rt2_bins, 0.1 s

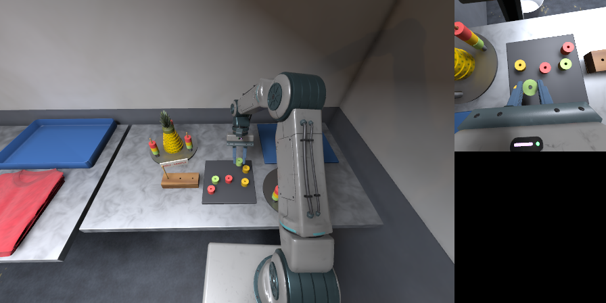R 504 120 93, -50 -1 -87, -1 100 0, 29. Base. Camera 2 153 715, 66 3 -75, 4 -100 0

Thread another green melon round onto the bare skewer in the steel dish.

0 128 111 137 128 128 128 207 128 128 128
